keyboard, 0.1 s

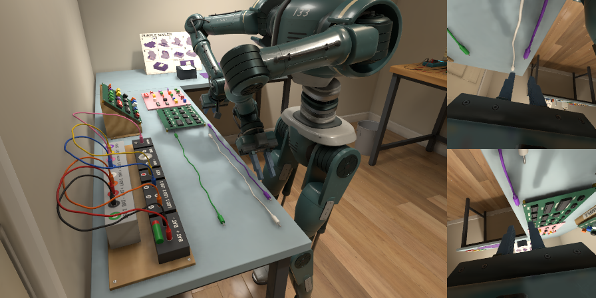R -61 461 1192, -26 71 66, -93 0 -36, 28. L 122 469 703, 25 70 -67, 94 -1 35, 28. Base. Camera 1365, 0 48 88, 100 0 0

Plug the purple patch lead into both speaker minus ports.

R> f5 w2 L> d1 f4 s1
